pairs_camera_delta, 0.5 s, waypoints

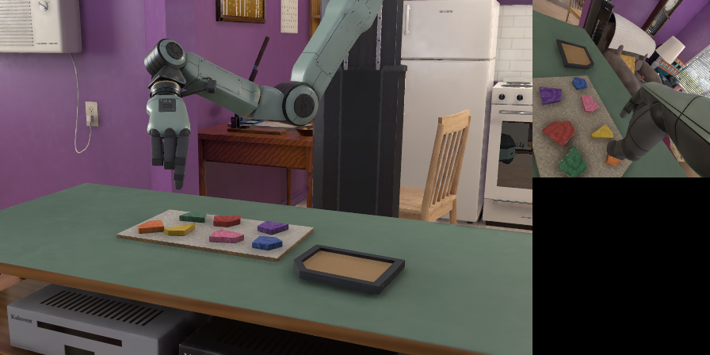R -176 -2 1228, 1 98 19, 14 19 -97, 36, tips 20 18 149, 20 93 150, 8 52 90, -14 48 80. Base. Camera 389, 0 -98 -22

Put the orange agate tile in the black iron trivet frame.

position x=-59 y=+48 z=+19 rotation rx=+1.4 ry=-3.6 rz=-0.3 grip=-1 thumb thumb_x=+0 thumb_y=+1 thumb_z=+0 index index_x=+0 index_y=+1 index_z=+0 middle middle_x=+0 middle_y=+0 middle_z=+0 ring ring_x=+0 ring_y=+0 ring_z=+0 | base forward=+0 left=+0 turn_left=+0.0
